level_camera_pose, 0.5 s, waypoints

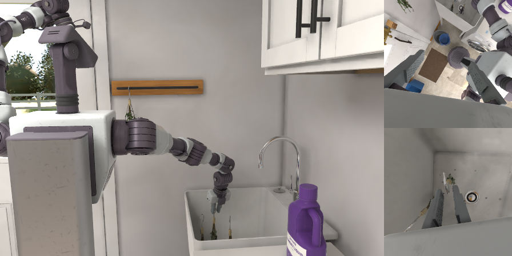R 110 670 1450, -14 93 33, 92 1 39, 22. L -435 -78 1197, 29 94 16, 37 4 -93, 104. Camera 932, 0 15 99, 100 1 0
R527668613486593533592501539022 L391481549529594516537504407104

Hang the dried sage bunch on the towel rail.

R527670613486593533592500539000
